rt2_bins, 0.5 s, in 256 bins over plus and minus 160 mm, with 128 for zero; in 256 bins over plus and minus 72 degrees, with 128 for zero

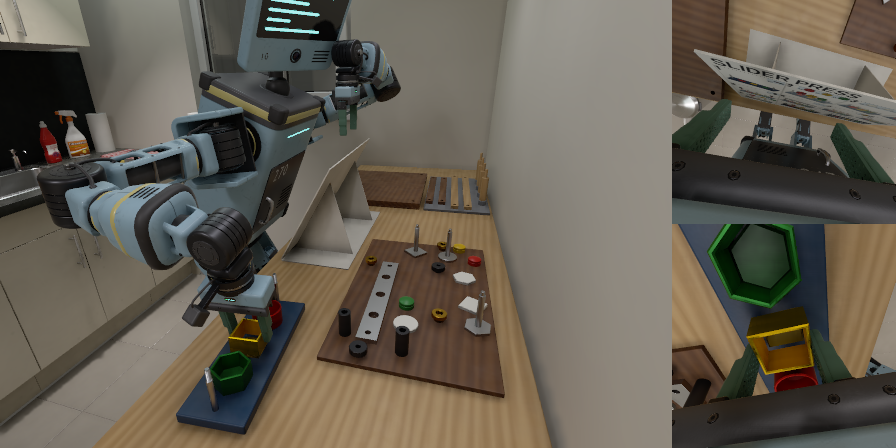R 278 -573 55, -2 21 -98, -100 -8 0, 53. L 289 76 312, 0 0 -100, 0 -100 0, 110. Base. Camera 583 -1018 478, -28 88 -39, 96 29 -3

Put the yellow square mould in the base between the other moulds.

0 128 128 122 128 128 128 143 128 128 128 128 128 128 0 128 128 128
